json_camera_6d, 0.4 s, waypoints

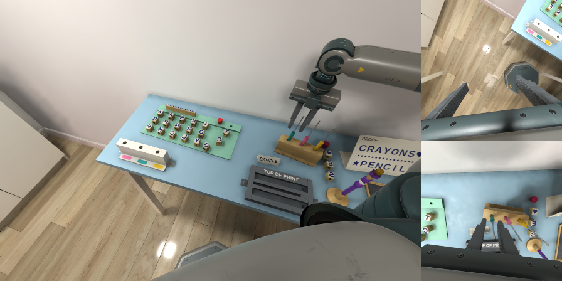R 316 -54 652, 0 61 79, 89 37 -28, 29. L -557 55 263, 0 60 80, 94 -28 21, 128. Base. Camera 633, 0 -60 -80
{"right": {"position": [0.316, -0.054, 0.652], "rotation": [0.462, -0.704, 0.539, 0.887, 0.366, -0.281], "gripper": 0.029}, "left": {"position": [-0.557, 0.055, 0.263], "rotation": [-0.347, -0.747, 0.567, 0.938, -0.276, 0.210], "gripper": 0.128}, "base": [0.000, 0.000, 0.000]}

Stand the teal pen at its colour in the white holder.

{"right": {"position": [0.317, -0.024, 0.692], "rotation": [0.461, -0.706, 0.538, 0.887, 0.367, -0.279], "gripper": 0.029}, "left": {"position": [-0.557, 0.055, 0.263], "rotation": [-0.347, -0.748, 0.566, 0.938, -0.276, 0.210], "gripper": 0.128}, "base": [0.000, 0.000, 0.000]}
